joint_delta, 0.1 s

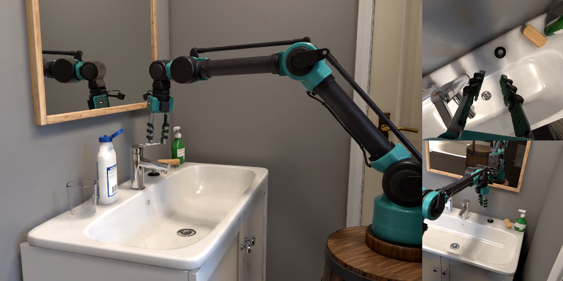R joints -38 42 93 -3 81 32, 883 459 995, 16 5 -99, 10 -99 -3, 38. Camera -488 934 1228, 88 -45 -16, -45 -89 0

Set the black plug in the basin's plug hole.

R518540521495487427500
